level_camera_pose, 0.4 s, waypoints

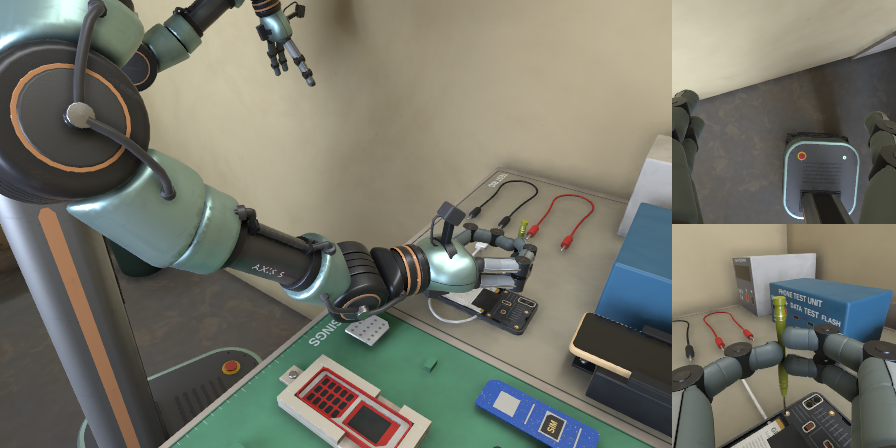R 238 318 478, 94 1 33, 33 -1 -94, 0, tips 0 -10 130, 12 6 131, -12 7 131. L -98 238 1097, 31 93 20, 54 0 -84, 126, tips 0 75 145, 12 -74 147, -12 -74 147. Base. Camera 398, 0 51 86, 100 0 0
R560580370594501533533499406000t500500500i500500500m500500500 L476559524531593520554500416126t500500500i500500500m500500500 B500500500

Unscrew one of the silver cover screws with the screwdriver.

R559580370576502565565499424000t500518487i500484488m500483486
